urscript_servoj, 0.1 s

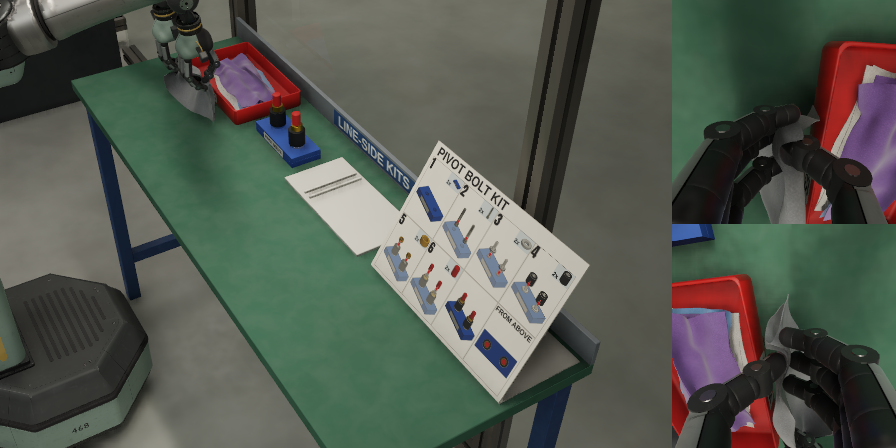R joints 107 19 -115 101 -66 5 -7, 539 -74 114, 12 0 -99, -99 4 -12, 0, tips 0 -7 143, 23 6 144, 0 11 146, -23 5 144. L joints 104 21 -119 100 -63 2 -13, 543 99 77, 11 0 -99, 99 -2 11, 0, tips 0 5 145, 23 3 144, 0 -12 150, -23 2 144. Torso joints 743. Base. Camera -146 -1863 1224, 40 66 -64, 86 -51 0
servoj([1.8609, 0.3305, -2.0143, 1.7606, -1.1582, 0.0868, -0.1161]) # right
rq_move(255) # right
set_thumb([0.000, -0.007, 0.143]) # right
set_index([0.023, 0.006, 0.144]) # right
set_middle([0.000, 0.011, 0.146]) # right
set_ring([-0.023, 0.005, 0.144]) # right
servoj([1.8115, 0.3650, -2.0781, 1.7452, -1.0996, 0.0349, -0.2338]) # left
rq_move(255) # left
set_thumb([0.000, 0.005, 0.145]) # left
set_index([0.023, 0.003, 0.144]) # left
set_middle([0.000, -0.012, 0.150]) # left
set_ring([-0.023, 0.002, 0.144]) # left
set_torso([0.743])
set_base([0.000, 0.000, 0.0000])

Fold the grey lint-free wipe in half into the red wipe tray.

servoj([1.8467, 0.3101, -2.0273, 1.6833, -1.1424, 0.0903, -0.1746]) # right
set_thumb([0.000, 0.000, 0.139]) # right
set_index([0.023, 0.005, 0.143]) # right
set_middle([0.000, 0.004, 0.144]) # right
set_ring([-0.023, 0.004, 0.144]) # right
servoj([1.7998, 0.3480, -2.0858, 1.6768, -1.0870, 0.0399, -0.2771]) # left
set_thumb([0.000, -0.010, 0.137]) # left
set_index([0.023, 0.004, 0.143]) # left
set_middle([0.000, 0.005, 0.143]) # left
set_ring([-0.023, 0.005, 0.143]) # left
set_base([0.000, 0.000, 0.0002])
